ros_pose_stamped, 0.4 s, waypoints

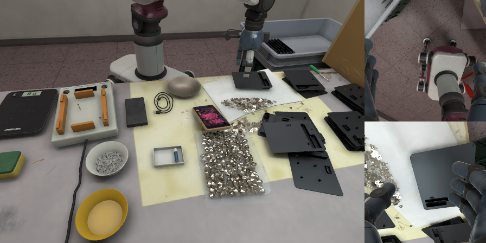R 606 -85 91, 7 3 -100, -46 89 0, 75, tips 0 -51 145, 23 43 147, 0 42 146, -23 40 146. L 500 209 323, 0 0 -100, 0 -100 0, 126, tips 0 76 145, 23 -74 147, 0 -74 147, -23 -74 147. Camera 787 -799 489, -38 59 -72, 82 57 4
right_pose: {position: {x: 0.6062, y: -0.0850, z: 0.0913}, orientation: {x: -0.234, y: 0.971, z: 0.007, w: 0.037}}
right_gripper: {position: 0.0751}
right_thumb: {thumb_x: 0.0000, thumb_y: -0.0505, thumb_z: 0.1452}
right_index: {index_x: 0.0230, index_y: 0.0426, index_z: 0.1465}
right_middle: {middle_x: 0.0000, middle_y: 0.0423, middle_z: 0.1464}
right_ring: {ring_x: -0.0230, ring_y: 0.0396, ring_z: 0.1463}
left_pose: {position: {x: 0.4998, y: 0.2094, z: 0.3235}, orientation: {x: 1.000, y: 0.000, z: 0.000, w: 0.000}}
left_gripper: {position: 0.1261}
left_thumb: {thumb_x: 0.0000, thumb_y: 0.0757, thumb_z: 0.1449}
left_index: {index_x: 0.0230, index_y: -0.0741, index_z: 0.1465}
left_middle: {middle_x: 0.0000, middle_y: -0.0741, middle_z: 0.1465}
left_ring: {ring_x: -0.0230, ring_y: -0.0741, ring_z: 0.1465}

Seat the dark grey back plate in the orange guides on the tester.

right_pose: {position: {x: 0.6064, y: -0.0848, z: 0.0911}, orientation: {x: -0.235, y: 0.971, z: 0.007, w: 0.037}}
right_gripper: {position: 0.0606}
right_thumb: {thumb_x: 0.0000, thumb_y: -0.0428, thumb_z: 0.1452}
right_index: {index_x: 0.0230, index_y: 0.0348, index_z: 0.1465}
right_middle: {middle_x: 0.0000, middle_y: 0.0345, middle_z: 0.1464}
right_ring: {ring_x: -0.0230, ring_y: 0.0317, ring_z: 0.1463}
left_pose: {position: {x: 0.4993, y: 0.2099, z: 0.3232}, orientation: {x: 1.000, y: 0.000, z: 0.000, w: 0.000}}
